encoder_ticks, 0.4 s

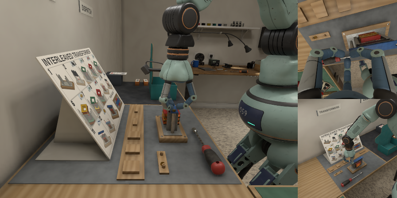R joints -19 26 109 -4 37 160, 427 150 111, 0 0 -100, -74 -67 0, 13, tips 0 -15 132, 12 7 132, -12 7 132. Torso joints 264. Base. Camera 575 658 311, -13 -94 -31, -99 13 3
1836,2345,3286,1999,2473,3865,13,0,-15,132,12,7,132,-12,7,132,264,0,0,2048

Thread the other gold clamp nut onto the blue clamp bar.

1782,2415,3187,1986,2506,3429,10,0,-13,131,10,5,131,-11,6,131,264,0,0,2048
